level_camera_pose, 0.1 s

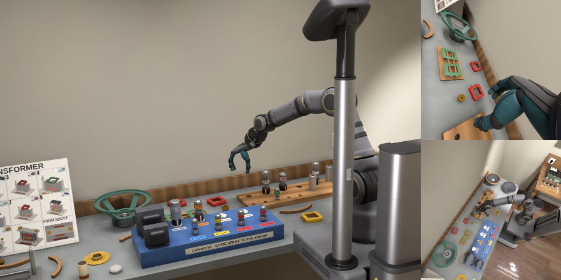R 77 627 1754, -1 100 0, -78 -1 62, 52, tips 13 7 104, 18 72 105, 3 71 105. Base. Camera 793, -2 28 96, 100 5 0
R519657688499600500422499562052t500500500i500500500m500500500 B500500500

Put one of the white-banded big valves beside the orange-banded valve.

R530657700500600500428500569053
